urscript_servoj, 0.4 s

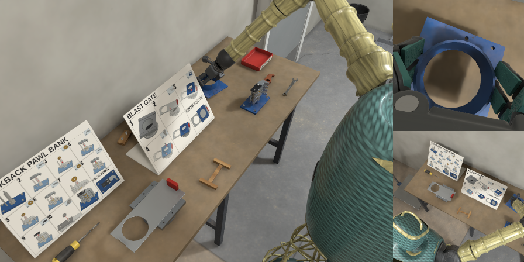R joints 119 50 11 93 -128 -20 -86, 805 -608 927, 51 -18 -84, -34 -94 -1, 99. Torso joints 815. Base. Camera 264 657 2028, 29 -61 -74, -90 -43 0
servoj([2.0756, 0.8682, 0.1956, 1.6149, -2.2291, -0.3501, -1.4926])
rq_move(29)
set_torso([0.815])
set_base([0.000, 0.000, 0.0000])

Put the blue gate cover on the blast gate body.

servoj([2.3260, 0.8490, 0.0259, 1.7517, -2.1036, -0.3417, -1.5972])
rq_move(74)
